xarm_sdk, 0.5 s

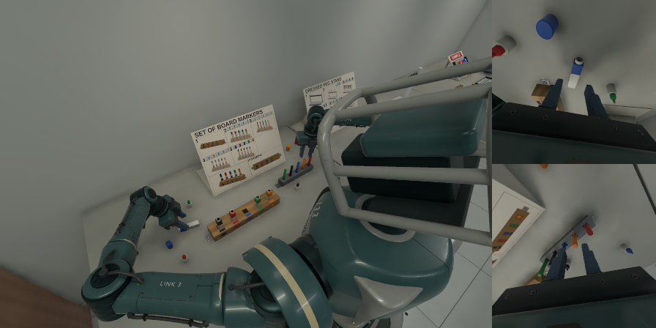R 462 -305 126, 0 0 -100, -48 -88 0, 30. L 486 292 57, -9 -41 -91, 98 -20 0, 42. Base. Camera -17 331 811, 59 -38 -71, -54 -84 0
right.set_servo_cartesian([462.5, -304.7, 126.0, -179.9, -0.3, -28.4])
right.set_gripper_position(232)
left.set_servo_cartesian([486.0, 291.8, 57.3, -180.0, 25.0, 78.2])
left.set_gripper_position(325)
base.move(0.0, 0.0, 0.0)

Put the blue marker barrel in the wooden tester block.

right.set_servo_cartesian([462.3, -304.7, 126.1, -180.0, -0.3, -28.4])
left.set_servo_cartesian([486.6, 297.2, 51.2, -179.9, 35.0, 78.3])
base.move(-0.1, 0.0, 0.0)
